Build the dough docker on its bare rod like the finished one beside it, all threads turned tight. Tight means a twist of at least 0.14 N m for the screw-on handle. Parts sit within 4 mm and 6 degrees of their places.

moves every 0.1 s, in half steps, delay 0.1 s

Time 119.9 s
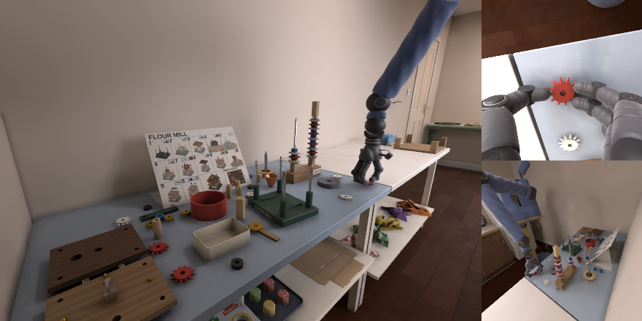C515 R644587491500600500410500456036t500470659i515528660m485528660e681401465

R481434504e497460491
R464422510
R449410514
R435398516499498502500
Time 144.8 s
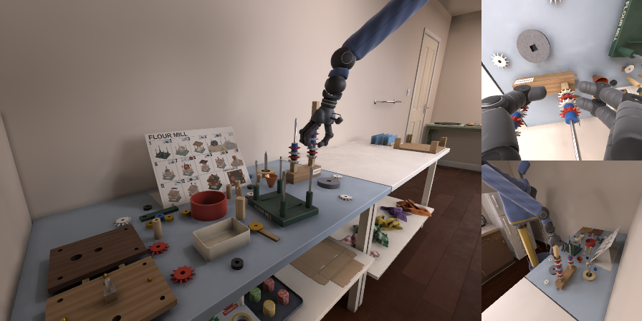C515 R583547493481597516412490453050t500463661i515536662m485536662e676386463

R601558540479516478500
R594562557480518479500
R586566569485518483500e457544531
R578568573492516487500e468556529
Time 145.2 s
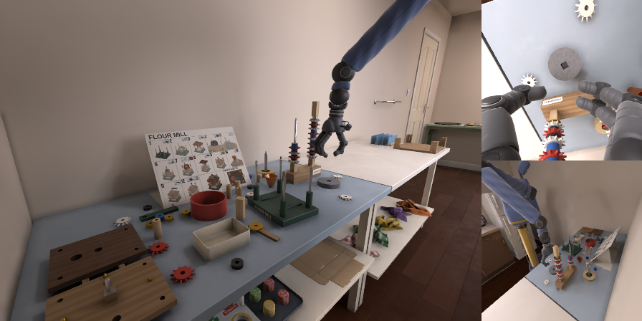C515 R606562505497600501406497467051t500463661i515536662m485536662e670391467

R570566567497514493500
R560562558499512497500
R548554547501510498500
R532542534503506499500
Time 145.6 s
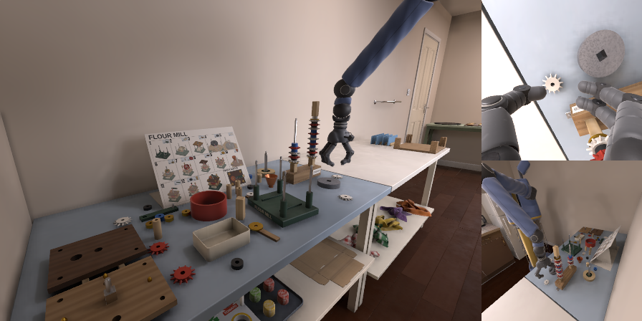C515 R619575517499600499403499475051t500463661i515536662m485536662e668399469

R515530517
R507518505
R499512497
R498506499
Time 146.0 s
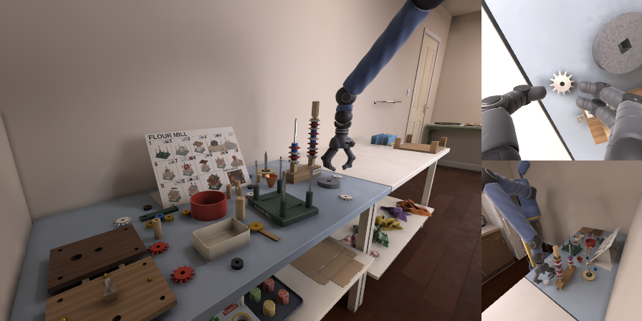C515 R622581520499600500403499476051t500463661i515536662m485536662e666404471

R498504499
hold
hold
hold
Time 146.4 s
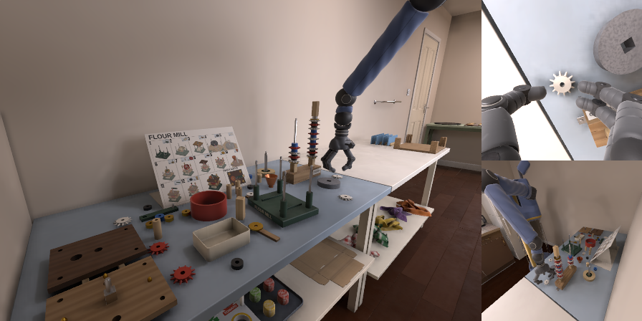C515 R622582521499600500403499476051t500463661i515536662m485536662e666406472

R499508497t500501499i500499499m500499499
R499520497500502500500
R498528496
R499528494t500500499i500500499
